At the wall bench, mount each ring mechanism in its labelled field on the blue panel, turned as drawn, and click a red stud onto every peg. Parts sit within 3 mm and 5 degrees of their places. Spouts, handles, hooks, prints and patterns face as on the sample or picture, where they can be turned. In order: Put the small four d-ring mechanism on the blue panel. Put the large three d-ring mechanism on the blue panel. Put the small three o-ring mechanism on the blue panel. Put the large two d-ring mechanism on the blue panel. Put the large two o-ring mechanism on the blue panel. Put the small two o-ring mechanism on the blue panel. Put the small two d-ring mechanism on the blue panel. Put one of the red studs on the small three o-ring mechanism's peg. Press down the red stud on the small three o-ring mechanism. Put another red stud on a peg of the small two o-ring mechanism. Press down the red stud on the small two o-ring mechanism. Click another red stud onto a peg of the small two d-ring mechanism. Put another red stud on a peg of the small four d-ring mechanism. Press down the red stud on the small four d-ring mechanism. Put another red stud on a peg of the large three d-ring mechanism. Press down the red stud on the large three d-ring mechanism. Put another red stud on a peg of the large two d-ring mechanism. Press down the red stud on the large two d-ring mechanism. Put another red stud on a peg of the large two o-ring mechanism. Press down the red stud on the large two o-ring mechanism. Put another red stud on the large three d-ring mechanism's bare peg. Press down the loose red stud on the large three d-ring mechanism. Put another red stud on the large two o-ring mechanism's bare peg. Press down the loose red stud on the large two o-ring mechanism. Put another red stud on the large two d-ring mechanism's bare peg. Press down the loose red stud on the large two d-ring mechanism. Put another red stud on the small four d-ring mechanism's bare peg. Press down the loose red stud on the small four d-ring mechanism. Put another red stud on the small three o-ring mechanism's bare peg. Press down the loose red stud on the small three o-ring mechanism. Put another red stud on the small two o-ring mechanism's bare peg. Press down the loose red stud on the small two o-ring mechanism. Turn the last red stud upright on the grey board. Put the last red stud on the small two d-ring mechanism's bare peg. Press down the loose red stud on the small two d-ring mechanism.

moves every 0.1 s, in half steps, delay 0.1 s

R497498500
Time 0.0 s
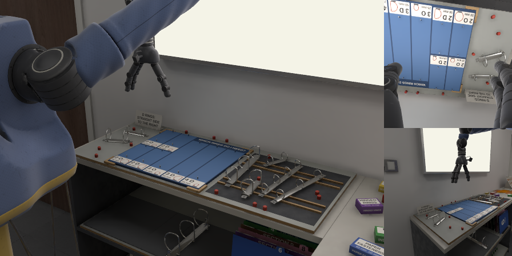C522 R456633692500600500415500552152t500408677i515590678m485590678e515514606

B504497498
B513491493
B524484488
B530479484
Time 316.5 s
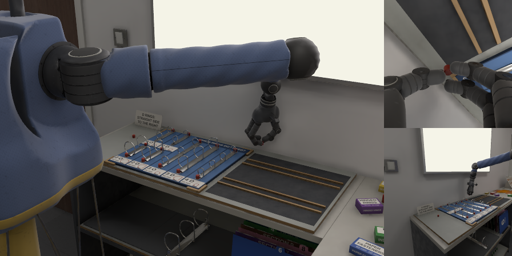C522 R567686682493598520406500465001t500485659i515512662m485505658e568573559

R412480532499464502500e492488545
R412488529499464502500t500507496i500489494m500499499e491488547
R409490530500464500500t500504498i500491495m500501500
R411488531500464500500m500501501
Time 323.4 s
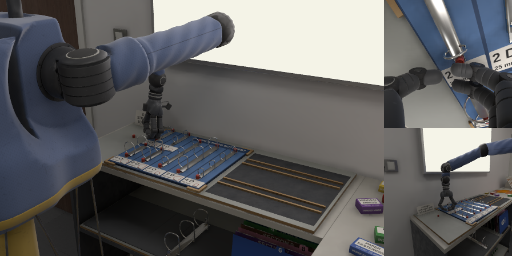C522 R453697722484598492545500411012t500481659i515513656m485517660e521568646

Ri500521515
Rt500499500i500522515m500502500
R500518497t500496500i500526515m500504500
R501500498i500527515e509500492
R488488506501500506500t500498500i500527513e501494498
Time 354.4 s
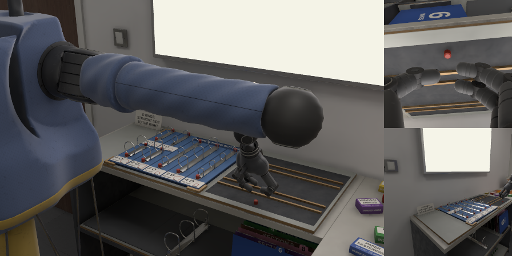C522 R553691588519594529427494568022t500476659i515522660m485521660e543578457

R499490507455500530500e572530625
R498494509461498525500e557520610
R497500507478496511500
R493512502494490501500
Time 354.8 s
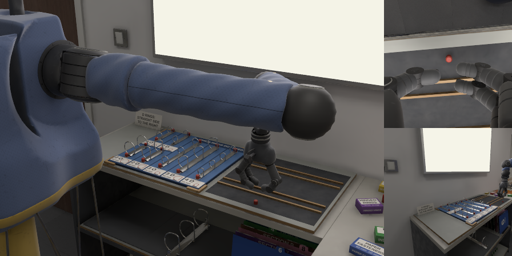C522 R553690589501600503427499568023t500476659i515522660m485522660e556583480

R491520498503478497500
R493524499507474495500
R496524502507478495500
R497518500505484497500
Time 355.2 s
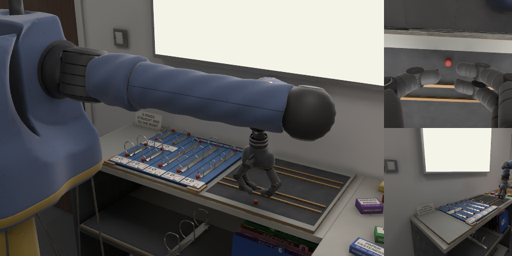C522 R552695589503600505418500557023t500476659i515522660m485522660e557584481

R497508500
hold
hold
hold
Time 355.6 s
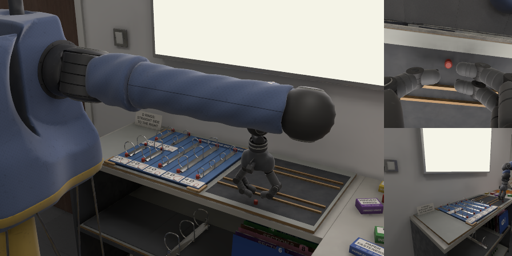C522 R552697589504600507415500552023t500476659i515522660m485522660e556585480

hold
R496504499t500506500i500495500m500495500e498512499
R496514499
R496516499i500495500m500495500
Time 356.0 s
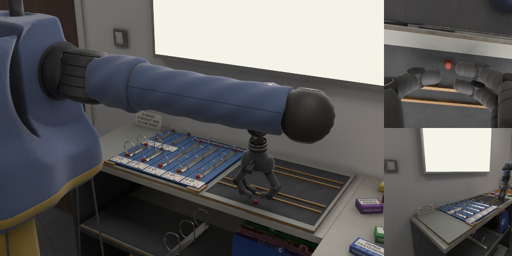C522 R552698589504600507415499552017t500480659i515519660m485519660e556585479

R497512500t500503500i500495500m500495500
R496512499t500503500i500495500m500495500
R497508500t500503500i500495500m500495500
Rt500504500i500495500m500495500
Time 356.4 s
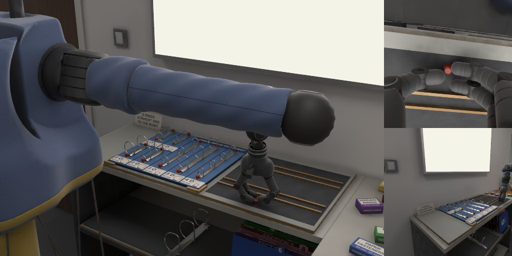C522 R552702589503600507415499552007t500484659i515513660m485513660e556587480

Rt500499500i500499500m500495500
Rt500501499i500498499m500499500
Rt500504497i500495497m500498498
Rt500508495i500493496m500496497
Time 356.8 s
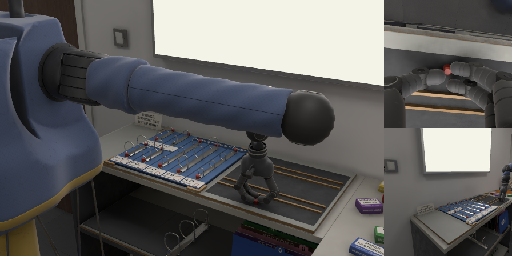C522 R552702589504600507415499552004t500484659i515512661m485509660e556587480

Rt500509495i500492496m500495497
Rt500510495i500491495m500496498
Ri500489495m500497499
R496494502
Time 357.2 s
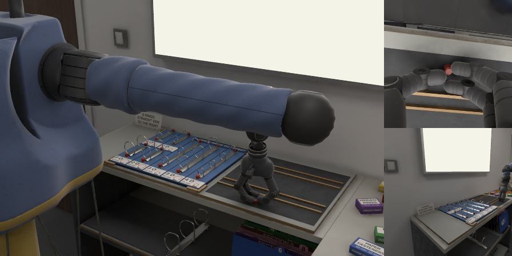C522 R552702589504600507415499552000t500486659i515514661m485504657e556587480

R492482507i500488494
R487468516500496500500
R473462540500478500500
R458462561498460499500
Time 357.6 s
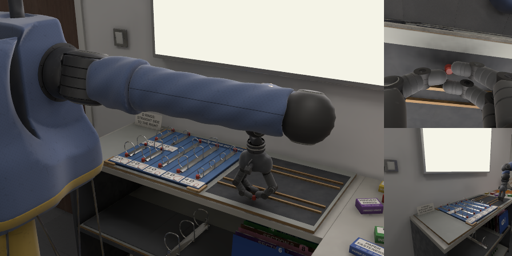C522 R550698592503600507413499549000t500487659i515514662m485503657e557587481

R447468581498448499500
R443474590500442500500
R442480592500442500500
R440482590500442500500
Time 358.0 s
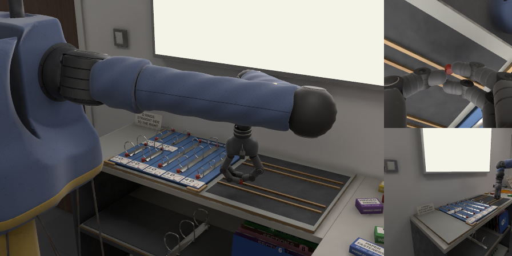C522 R539692609501600508401500512000t500487659i515514662m485503657e563590498

R439482592500440500500e523510606
R439482592500440500500e519504610
R440480590500442500500
R440482590500442500500
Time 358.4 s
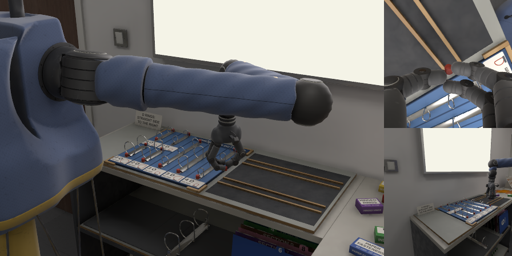C522 R526688629498600507406500467000t500487659i515514662m485503657e568592522

R441482589500442500500e504484616
R441482589500444500500e501450617
R443480590502444501500t500507496i500487493e497422618
R440482590502442501500
